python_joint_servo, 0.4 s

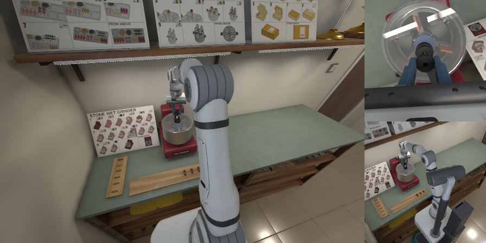R joints 1 24 86 0 71 -166, 617 -10 297, 0 0 -100, 26 97 0, 31. Torso joints 548. Base. Camera 6 127 731, 75 -21 -63, -27 -96 0
arm.servo_j([0.020, 0.416, 1.497, 0.004, 1.231, -2.899])
arm.gripper.move(0.031)
torso.move(0.548)
base.move(0.000, 0.000, 0.000)

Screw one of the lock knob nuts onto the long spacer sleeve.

arm.servo_j([0.021, 0.421, 1.509, 0.004, 1.214, -2.899])
arm.gripper.move(0.019)
